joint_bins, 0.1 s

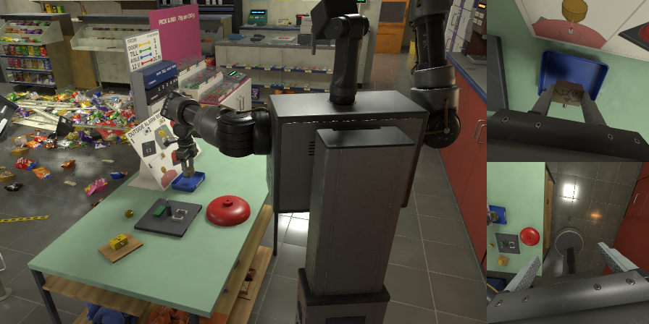R joints 167 -4 -146 86 -28 80 -173, 451 -79 1393, 0 0 -100, 0 -100 0, 110. L joints 87 35 -121 48 -63 19 -4, 619 473 855, 0 -1 -100, 92 -38 0, 49. Torso joints 773. Base. Camera -776 280 1623, 88 -4 -47, -5 -100 -2

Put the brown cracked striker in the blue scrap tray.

128 128 128 128 128 128 128 255 128 128 128 128 128 128 128 87 128 128 128 128
